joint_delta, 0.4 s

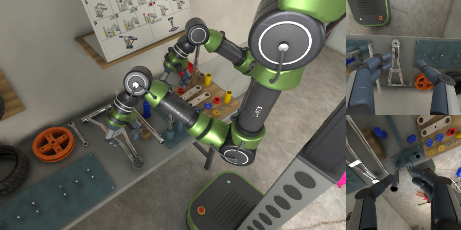R joints -43 13 107 14 -84 161, 429 136 286, -1 -2 -100, -42 -91 3, 36, tips 0 -27 145, 12 26 146, -12 26 146. L joints 25 -7 126 -33 -94 -133, 372 425 265, 0 0 -100, 14 99 0, 48, tips 0 33 145, 12 -32 146, -12 -32 146. Torso joints 795. Base. Camera -62 656 960, 44 -46 -77, -69 -72 4

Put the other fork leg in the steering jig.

R637425537569521400499t500500500i500500500m500500500 L500500500500500500501t500500500i500500500m500500500 B500500500
